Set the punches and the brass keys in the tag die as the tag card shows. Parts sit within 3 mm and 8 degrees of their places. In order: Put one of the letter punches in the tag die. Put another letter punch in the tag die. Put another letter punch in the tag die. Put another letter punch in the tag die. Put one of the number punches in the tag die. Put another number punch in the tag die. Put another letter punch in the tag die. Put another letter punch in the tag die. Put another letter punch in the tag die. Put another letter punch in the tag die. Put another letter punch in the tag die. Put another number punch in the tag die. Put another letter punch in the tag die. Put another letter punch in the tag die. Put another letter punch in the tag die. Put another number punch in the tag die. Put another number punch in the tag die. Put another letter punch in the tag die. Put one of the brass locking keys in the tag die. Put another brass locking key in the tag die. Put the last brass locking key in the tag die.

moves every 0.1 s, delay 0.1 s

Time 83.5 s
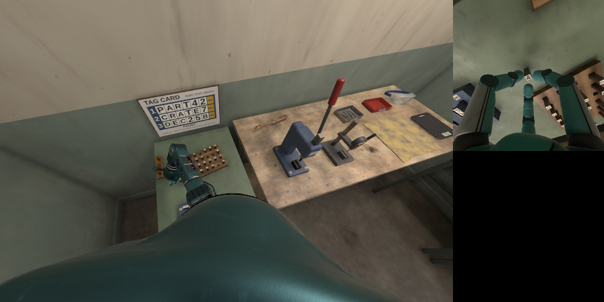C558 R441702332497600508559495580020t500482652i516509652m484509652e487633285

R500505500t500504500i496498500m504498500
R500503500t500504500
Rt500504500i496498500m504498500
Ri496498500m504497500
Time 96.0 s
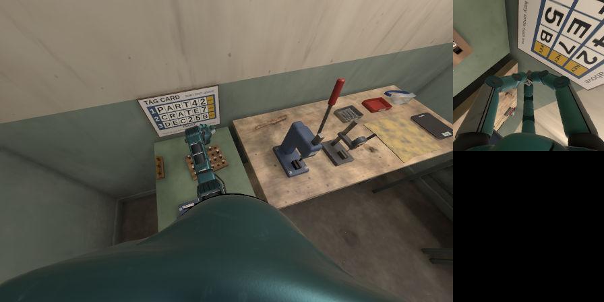C558 R481667394520544588514410542010t500488652i511506652m487507652e494632289

R459511478490466476500i492498496m508497496
R461513474489467476500i492498496m508497496
R462515470488467476500i492498496m508497496
R465518466486467477500t500502498i491498496m508497496
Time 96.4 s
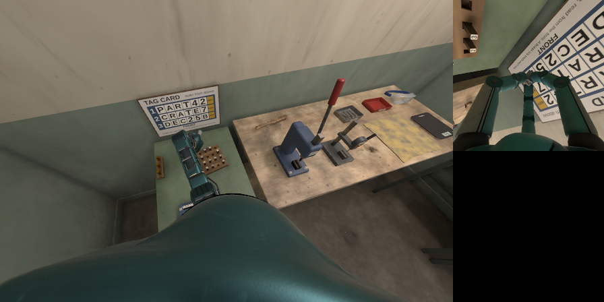C558 R460673383490557582452426546010t500488652i511506652m487507652e488633285

R467519463485467477500i491498496m508497496
R471518460483467477500i491498496m508497496
R475517457482468476500i491498496m508497496
R481516456482470477500i491498496m508497496
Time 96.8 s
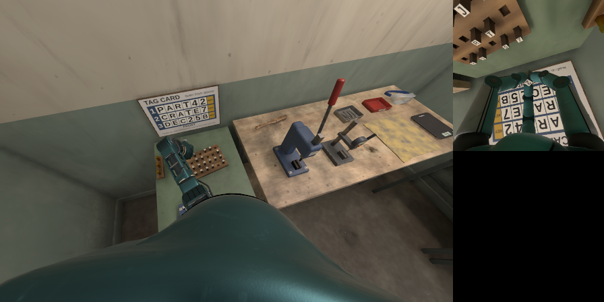C558 R448681368479576561416454528010t500488651i511506652m487507652e483632283

R485514456481471478500i491498496m508497496
R489510458481474479500i491498496m508497496
R493507461482477480500i491498496m508497496
R496508465483480482500i491498496m508497496
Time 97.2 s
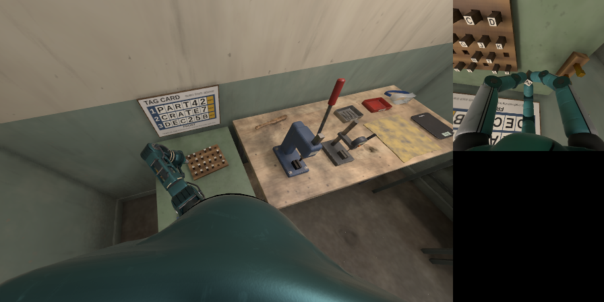C558 R441687348489595529401490495010t500488651i511506652m487507652e475630282

R498509470484483485500t500502500i491498496m508497497
R500514479488488489500i491498496m508497497
R500518487493493493500i491498496m508497496
R501519494497497497500i491499496m508497496
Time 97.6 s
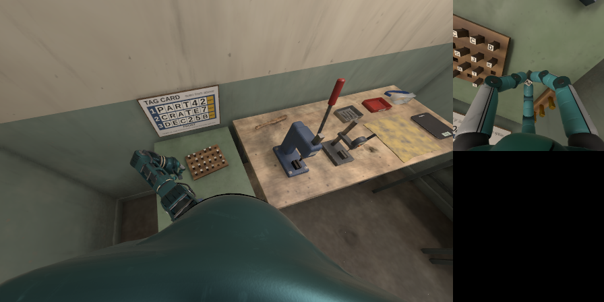C558 R441692334507600506405509470010t500487652i511506652m487507652e469626282

R500517498i491499496m508497496
R500513500500500500500i491499496m508497496
R500508500i491499496m508497496
Ri491499497m508497497
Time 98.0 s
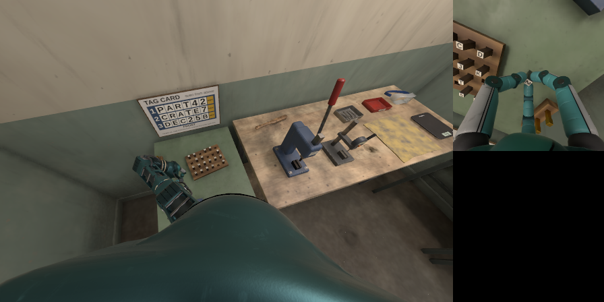C558 R441700332510599504406511467010t500487652i511506652m487507652e466623283

Ri491499497m508497497
R500500500i491499497m508497497
Ri491499496m509497496
Ri491499496m509497496
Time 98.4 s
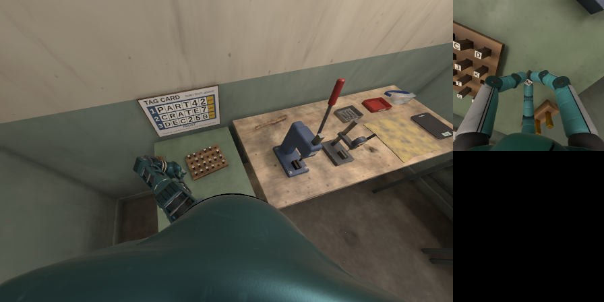C558 R441700332510599504406511467010t500487652i511506653m487507652e466623283

R500501500i491499496m508497496
R501504499501497500500i491499496m509497496
R502507499502494500500i491499496m509497496
R502507499502495500500i491499496m508497496
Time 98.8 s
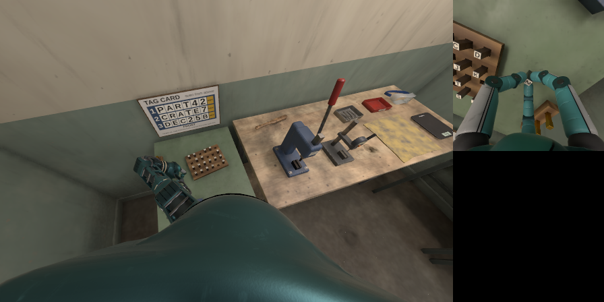C558 R441702332510599505407511464010t500487652i511506653m487507652e467624282

R500506499i491499496m508497496
R500505500i491499496m508497496
R500503500i491499496m508497496
R500503500i492499496m508497496
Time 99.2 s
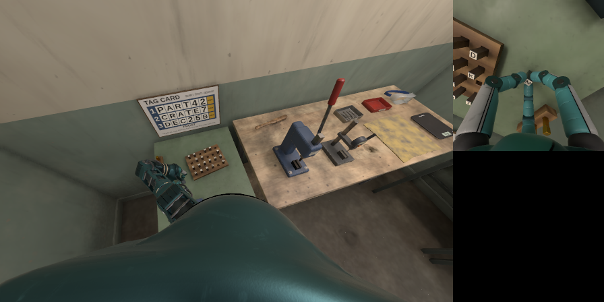C558 R441704332510599507409512461010t500487652i511506653m487507652e466625282

Ri492499496m508497496
R500501500i492499496m508497496
Ri491499497m508497497
Ri492499497m508497497
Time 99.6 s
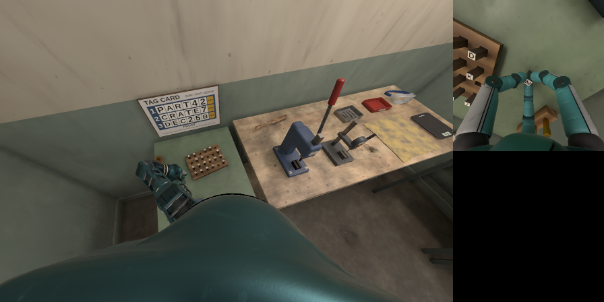C558 R441705332510599507409512461010t500487652i511506652m487507652e466624282

Ri492499497m508497497
Ri494499497m506498497
Rt500501500i498500499m502499499
Rt500499500i501500500m499500500
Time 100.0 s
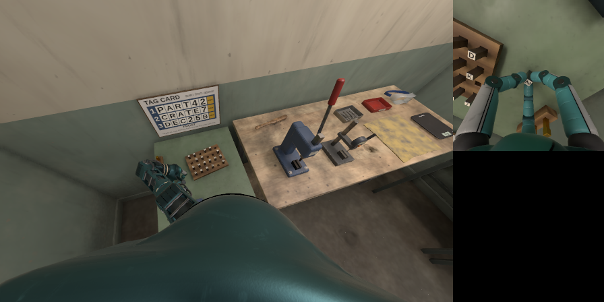C558 R441705332510599507409512461010t500487652i511507652m487507652e466624282

Rt500498500i501501500m499501500
Rt500497500i502501500m498501500
Rt500497500i502501500m498501500
Rt500497500i502501500m498501500
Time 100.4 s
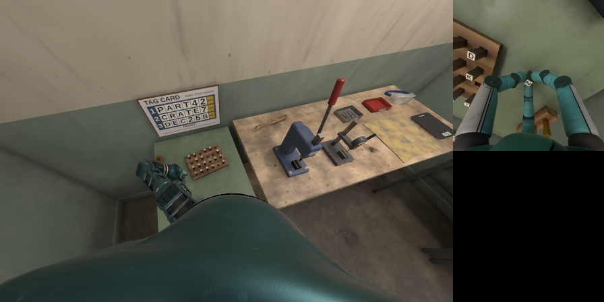C558 R441705332510599507409512461014t500486652i513507653m486508652e466624282

Ri503501500
R500499500t500498500
R500495500
R500490500
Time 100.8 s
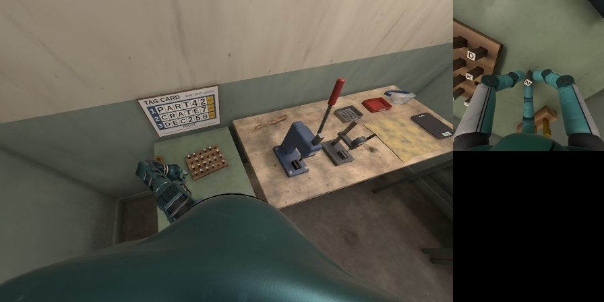C558 R441704332510599507409512461019t500482652i516509652m484509652e466624282

R499482500501501501500
R495477501502503504500
R485479503504511512500
R475484506507519519500
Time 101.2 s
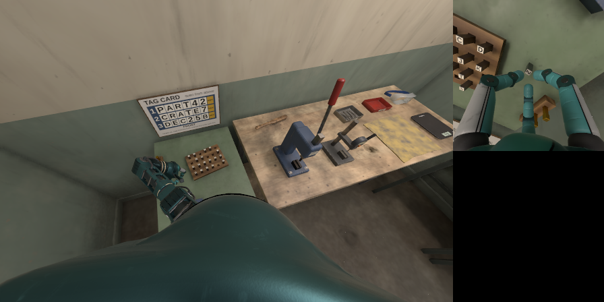C558 R438696332502600510405505469020t500482652i516509653m484509652e470628279

R470488510509526524500
R471491512508531526500
R476491512506534526500
R482489513504535524500
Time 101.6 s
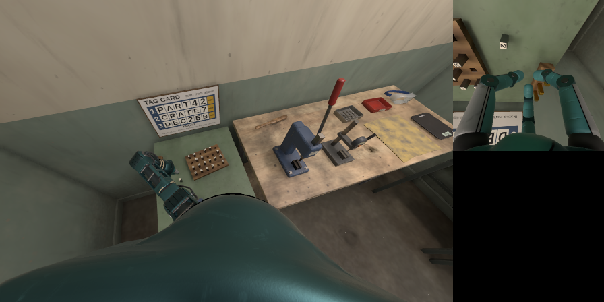C558 R425691337474592527405470511020t500482652i516509653m484509652e472629279

R489489513502537522500
R495491512499538521500
R502495510496539518500
R508497507493539516500
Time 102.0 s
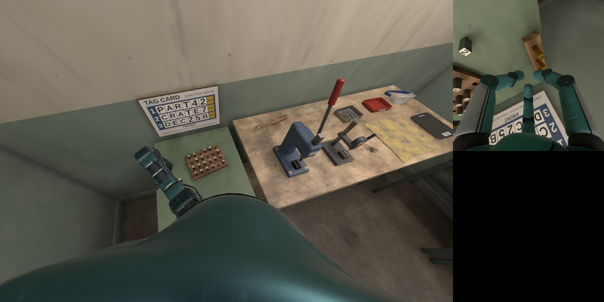C558 R422687343468583545439446558020t500482652i516509653m484509652e476631280

R512500504490540514500
R516504501487539511500
R519507496485538509500
R520508493483537507500
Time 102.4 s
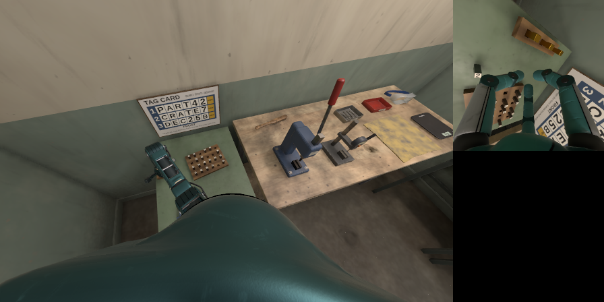C558 R428688344479586546487451586020t500482652i516509653m484509652e479632281

R519508490482534505500
R518508489482531503500
R516507488483527501500
R513505488485523501500
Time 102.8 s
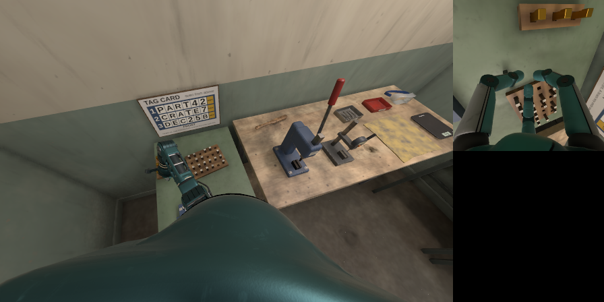C558 R436691339492595529535475590020t500482652i516509653m484509652e483632283

R510505489486519501500
R509507490488516500500
R507509492490513500500
R505510493492509500500
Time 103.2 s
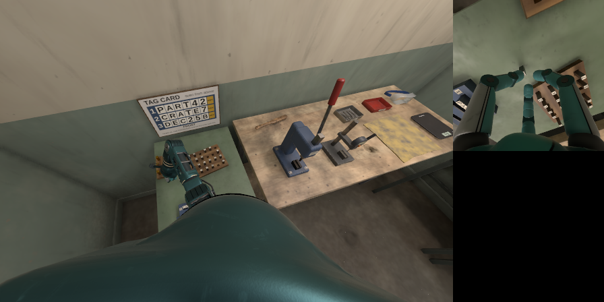C558 R440694334498599511559493580020t500482652i516509653m484509652e486633285

R502509496495505500500
R501507499
R500503500500501500500
R500501500
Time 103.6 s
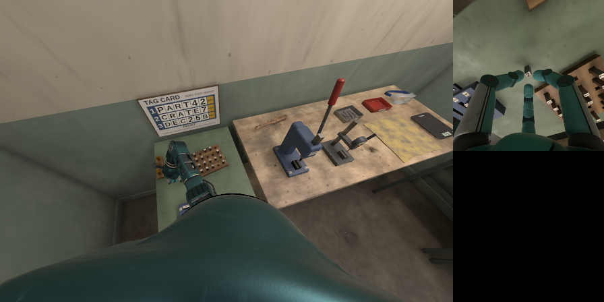C558 R441698332498600505565498576020t500482652i516509653m484509652e487632286

hold
hold
R501503499
R501506499
R501509499
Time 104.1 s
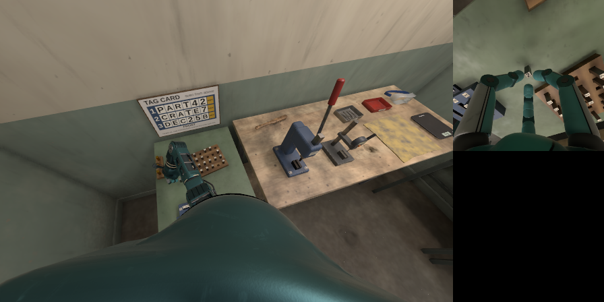C558 R442699332498600505565497576020t500482652i516509653m484509652e487632285

R501510500500501500500
R500509500
R500507500t500502500i498499500m502499500
R500505500t500504500i496497500m504498500
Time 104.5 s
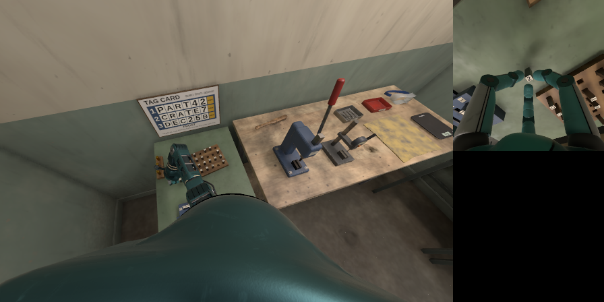C558 R442702331498600505566497575020t500482652i516509653m484509652e487632286

R500503500t500504500
Rt500504500i495497500m504498500
Rt500505500i495497500m504497500
Rt500501500i498499499m501499499
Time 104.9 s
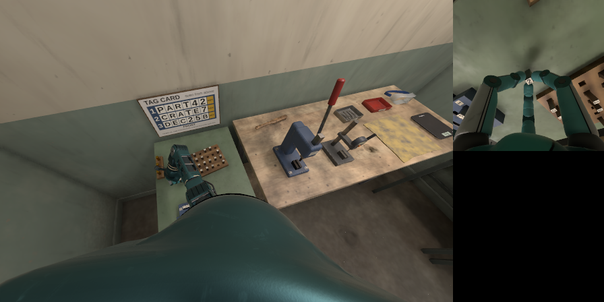C558 R442704331498600505566497575013t500485652i513507653m487508653e487632286

Rt500503498i494497496m505497497
Rt500506496i490494494m509495494
R500496500t500508496i490494494m510494495
R500491500t500506497i492495496m508495496
